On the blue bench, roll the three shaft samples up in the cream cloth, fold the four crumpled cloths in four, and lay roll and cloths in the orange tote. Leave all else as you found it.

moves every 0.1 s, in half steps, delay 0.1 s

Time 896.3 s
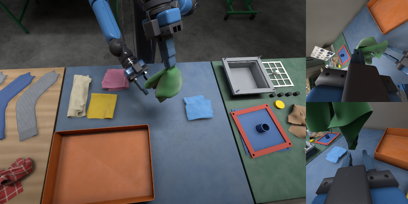C567 R507633317562531428425500434035e439589429 L519582313532572439438565545002e540589397

R499500498500494500500 L504500499500512500500
R497500497499492498500 L504498499500514500500
R497500497497490499500 L504498499500518500500
R497500497497488499500 L504500499500522500500
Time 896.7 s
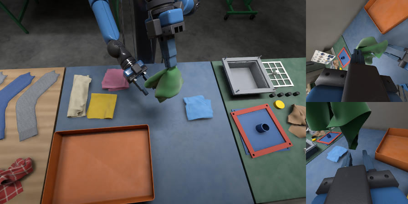C567 R506633317566530431428500431035e440590428 L519582312527573437442565550002e542589399

R499500496499486498500 L504500499498524501500
R499500496499486498500 L504500499498524501500
R497502497497488499500 L504498499500524500500
R497500497497488499500 L506498498500524500500
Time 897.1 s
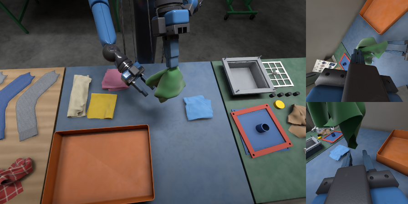C567 R506633316573528438435500424035e442590425 L520582312515572432452565559002e546590403

R499500496499488498500 L504500499500524500500
R499502496499488498500 L503500497500524500500
R498502494499488498500 L503500497500524500500
R498502494499486498500 L503500497500524500500
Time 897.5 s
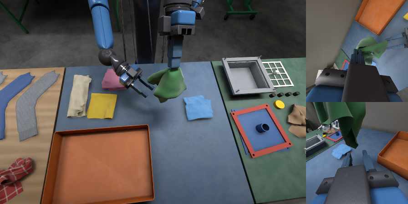C567 R505634315579526445443500418035e444591421 L521582311501572431465565568002e550591406

R497502493499486498500 L503498497500524500500
R499502492499488496500 L503500497500524500500
R500502494499488496500 L503500497500524500500
R498502494497488499500 L503500497500524500500
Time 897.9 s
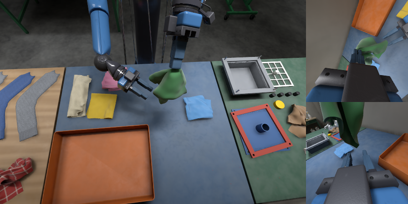C567 R505634314584524452450500413035e445591416 L521582310490572432476565572002e551591407

R498500494497488499500 L503498497500524500500
R500502494499486498497 L503498497500524500500
R501502493499486496500 L503500497500524500500
R501502493499488496500 L500500496500524500500
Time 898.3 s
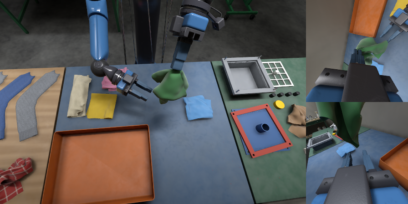C567 R504635313589522460459500409035e446591410 L522582310477572435490565575002e552591407

R501502493499488498500 L500500496500524500500
R501502493499488498496 L502500495500522500500
R502502495499488498500 L502498495500522500500
R502500495499488498500 L500498496499524498500
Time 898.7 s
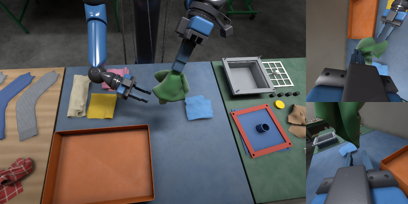C567 R505635311593520469469500405031e446590401 L522582308465572441505565576002e552590404

R500500496499488498500 L501500497499522498500
R500500496501490497500 L501500497500516500500
R500500496499494498500 L502500499502512499500
R501502497499496498500 L500500500502508499500
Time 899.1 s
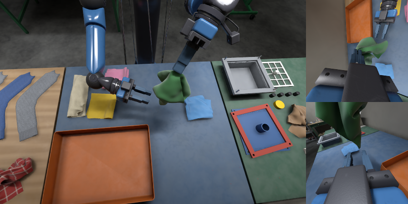C567 R505635310595518476476500403031e446589395 L523582308458572446515565574002e552590401

L500498500500504500500
hold
hold
hold
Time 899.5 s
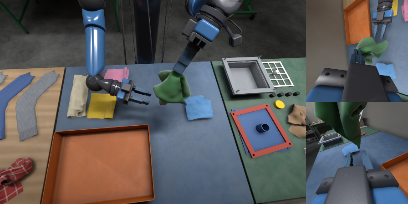C567 R505636310596517478478500403031e446589393 L523582307456573448519565574002e552590400

hold
hold
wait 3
R499498503500502500500
R499498503501506502500
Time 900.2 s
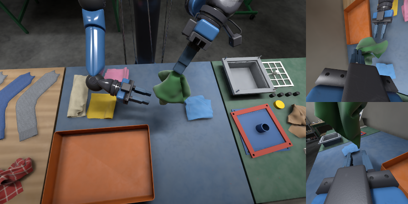C567 R505636310596517478478500403031e446589393 L523582307456573448518565574002e552590400

R501500504501510502500
R503500503500514500500
R502500506500520500500
R502498506501524502500
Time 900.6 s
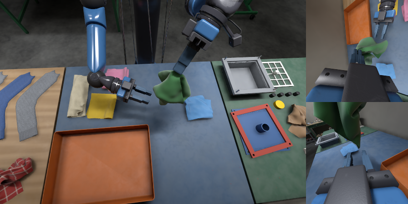C567 R505636310594518471471500404031e446590399 L523582307456573448518565574002e552590400

R501498508501524502500
R504498509498524501500
R504498509500526500500
R506500509500526500500
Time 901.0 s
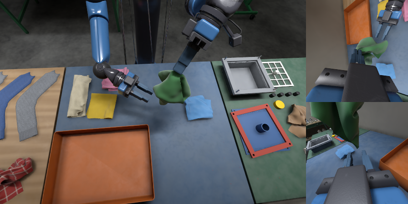C567 R506635312586519453452500412031e446591413 L523582308456573448518565574002e552590400

R506500509499524498500
R506500509499524498500
R506498509500524500500
R508498510500524500500
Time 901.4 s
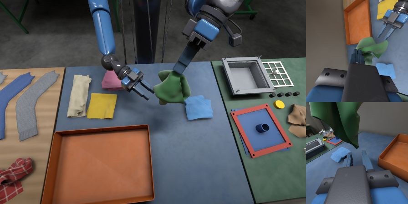C567 R507635313577519439438500421031e444591419 L523582308456573448518565574002e552590400

R507498508500526500500
R507498508498526501500
R505496507497522499500
R504500505500516500500
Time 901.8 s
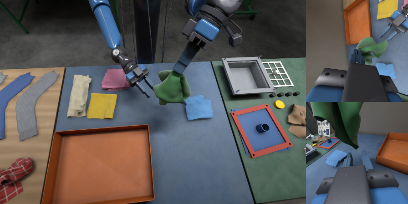C567 R509635315564519425424499435031e440590424 L523582308456573448518565574002e552590400

R503502503502510499500
R501502504500508500500
R501500502500504500500
R500500500
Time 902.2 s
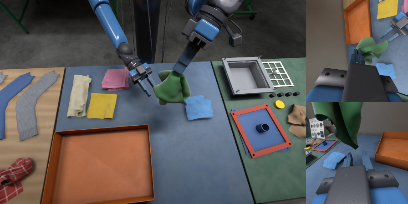C567 R510635316557519420418500442031e439590425 L523582307456573448518565574002e552590400

hold
hold
R500498500500498500500
R499498498500496500500
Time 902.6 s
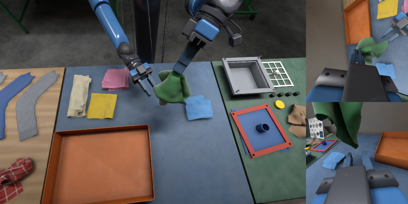C567 R510635316557519420418500442031e439590425 L523582308456573448518565574002e552590400

R499498496498492501500
R498500494500490500500
R498500494500486500500
R498500494500482500500
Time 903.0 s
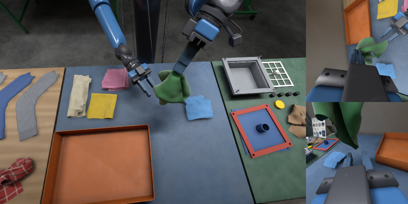C567 R509635315561519423421500438031e440590425 L523582308456573448518565574002e552590400

R495502493500478500500
R494502491500474500500
R494502491500474500500
R494502490500474500500
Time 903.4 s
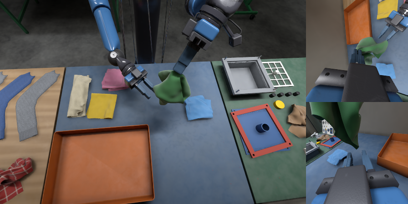C567 R508635314573518434433499426031e443591421 L523582308456573448518565574002e552590400

R494500490500474500500
R494500490501474502500
R496500489501474502500
R497498488500474500500
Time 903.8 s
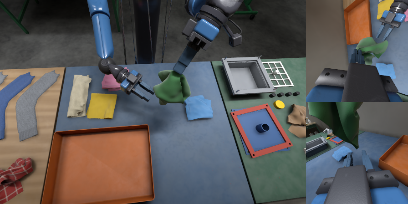C567 R507636312584519449448499414031e446591413 L523582307456573448518565574002e552590400

R497500488500474500500
R499500487500474500500
R499500487500474500500
R501500487501474502500
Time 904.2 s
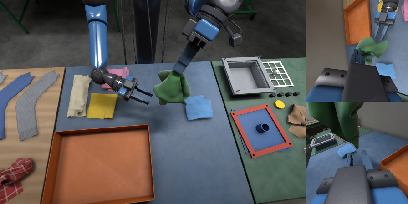C567 R506636309593519469469499405031e447589397 L523582308456573448518565574002e552590400

R503500486501474502500
R508502488500476500500
R522504491500484500500
R536506494
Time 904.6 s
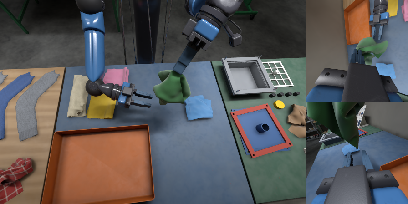C567 R507636306597519485485499401031e447586385 L523582307456573448518565574002e552590400

R541506494
R542506496
R537508496500500500500
R531506496
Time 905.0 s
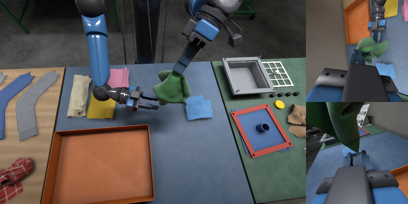C567 R517638305597519488488500401031e451583378 L523582308456573448518565574002e552590400

R525504497
R521504498
R514502499
R508500499
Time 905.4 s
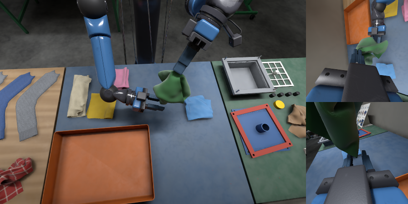C567 R521639304597519488488500401031e452582376 L523582307456573448518564574002e552590400

R504500500
hold
hold
hold
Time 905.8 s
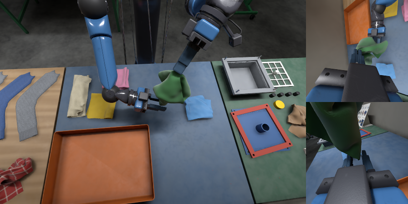C567 R523639304597519488488500401031e453582375 L523582308456573448518565574002e552590400

hold
hold
R498500501500500500491
hold
R500500500
